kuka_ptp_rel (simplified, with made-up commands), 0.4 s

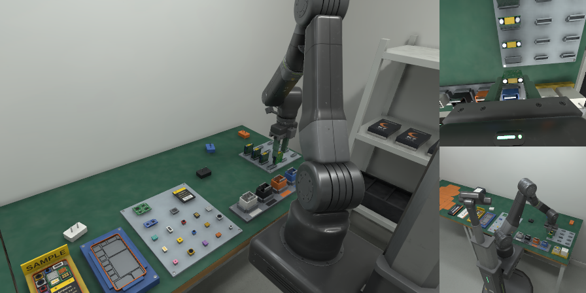R joints 32 37 101 0 41 -32, 387 -278 100, 0 0 -100, 0 -100 0, 44. Torso joints 475. Base. Camera -154 569 643, 63 -61 -48, -66 -74 6

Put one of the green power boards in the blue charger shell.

PTP_REL {A1 4.30, A2 -7.94, A3 8.67, A4 -0.01, A5 -0.70, A6 -4.30}
GRIP(33.7)
